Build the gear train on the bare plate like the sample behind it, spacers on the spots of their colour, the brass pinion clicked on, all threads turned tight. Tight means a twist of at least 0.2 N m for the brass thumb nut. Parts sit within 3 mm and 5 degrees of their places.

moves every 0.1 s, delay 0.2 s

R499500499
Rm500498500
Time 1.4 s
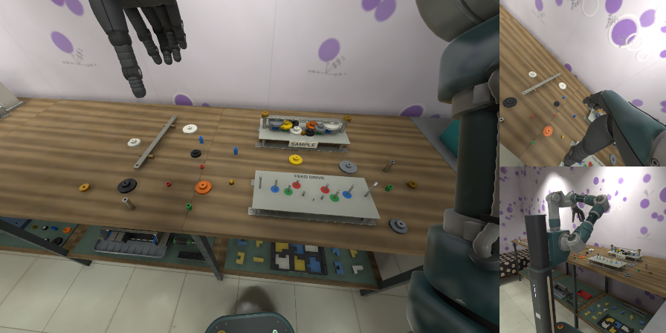C548 R467525329500600500493500600096t515488623i521606624m504606625r487607622l472604602e550494302

Ri498500500m500481499r500489501l500498501
Ri496500500m500456485r500458494l502476507
Ri495500500m502444462r502436467l506446496
Rm502458456r503448447l507438468
Ri498500500m502481468r502475456l504461454
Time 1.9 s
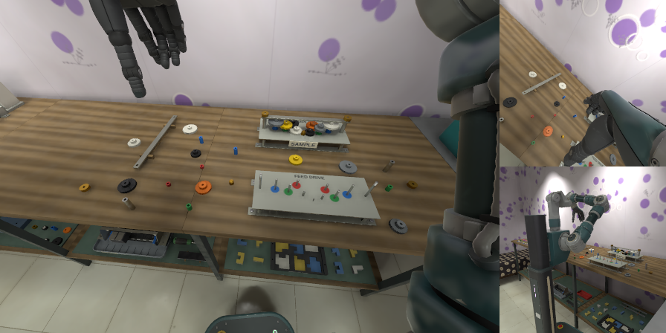C548 R467525329500600500493500600081t515488623i517606624m504562610r488564614l474578609e550494302

Rl502488462
Rm500499493l500500484
Rm500500495r500501495l501500495
R499497498r500500498
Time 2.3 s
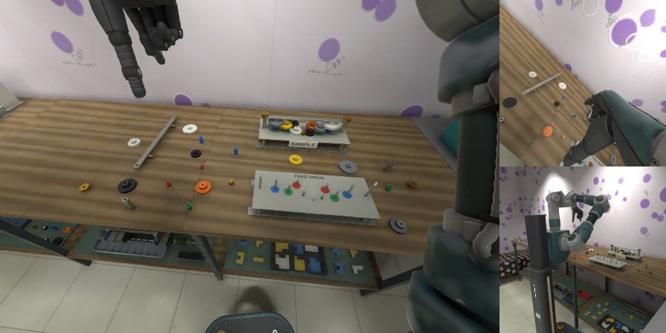C548 R467525329500600500493500600071t515488623i516605624m506543579r490539571l478539563e550494302

R499492498r500500498e500493500
R499484498r500500498l500501499e500485501
R499477499r500500498e500478501
R499472499r500501499e499476500
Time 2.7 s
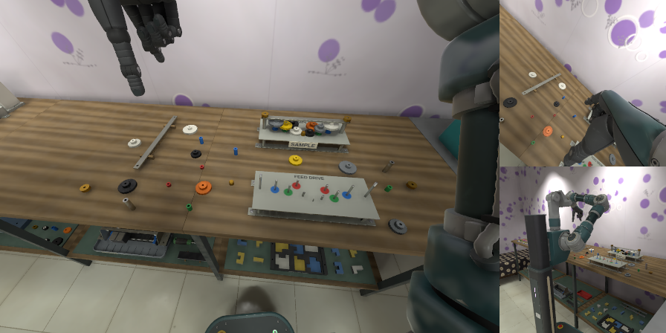C548 R467525329500600500493500600072t515488623i516605624m506544574r490539568l479538560e550494302

R499473499r500501499e499476499
R499476499e499478500
R499479499e500479501
R499478499e500478501
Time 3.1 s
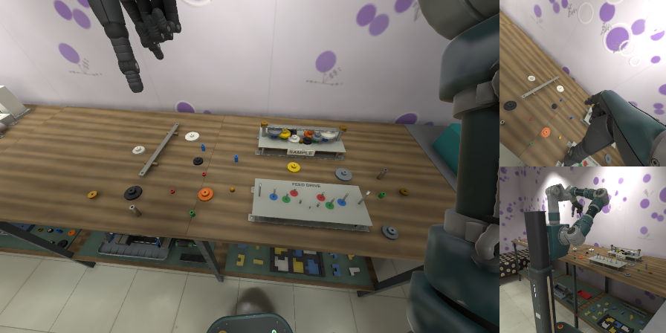C548 R467524329500600500493500600072t515488623i516605624m506544574r490540566l479539560e550494301

R499477499e500477500
R499478498e500478500
R499479498e500479501
R499480499e500479502
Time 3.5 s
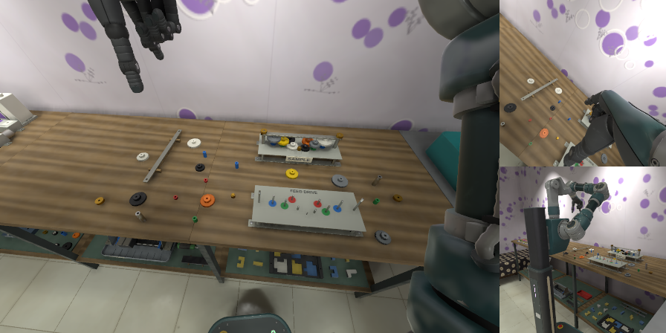C548 R467524329500600500493500600072t515488623i516605624m506544574r490540566l479539560e550494301

R499483499e501479502
R499490499e501487502
hold
hold
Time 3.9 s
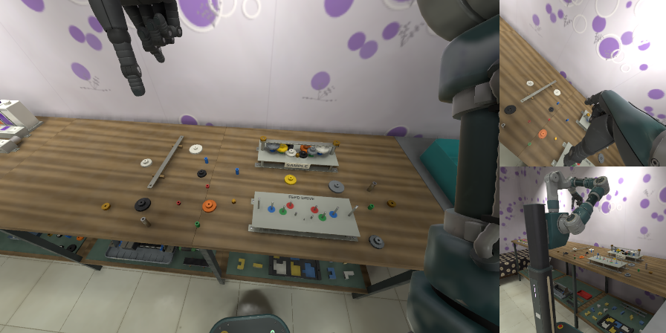C548 R467525329500600500493500600072t515488623i516605624m506544574r490540566l479539560e550495302

hold
hold
hold
hold
R497503501
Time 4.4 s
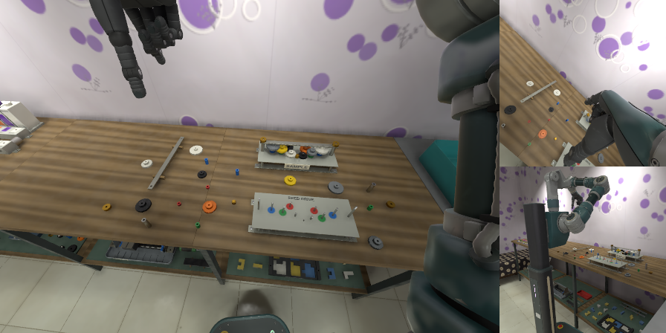C548 R467525329500600500493500600072t515488623i516605624m506544574r490540566l479539560e550494302

R495511507500501500500
R491524515500502499500e491516514
R488536521500503499500e486525521
R484548526500504499500e482534526
R481558527500504499500e480540528
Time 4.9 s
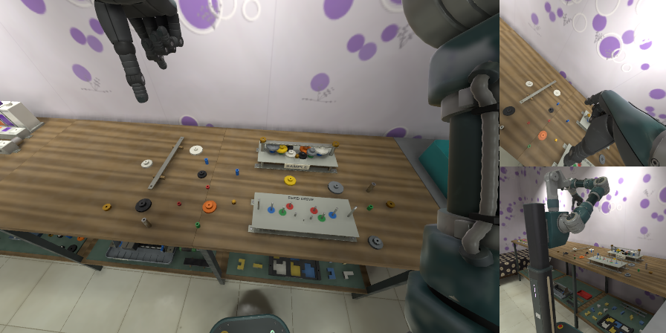C548 R465530332500600500494500600072t515488623i516605624m506544574r490540566l479539560e549496305

R479567524500504499500e477547528
R477573519500503499500e476552525
R476577513e476557522
R476576507501502500500e477557517
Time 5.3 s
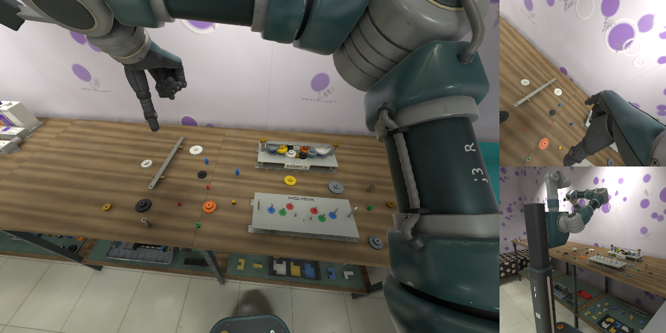C548 R457556344502600499500501600072t515488623i516605624m506544574r490540566l479539560e538517317

R477572500e478556512
R479565494501501501500e480552507
R481555491501500502500e485548504
R485544490501499502500e487537501
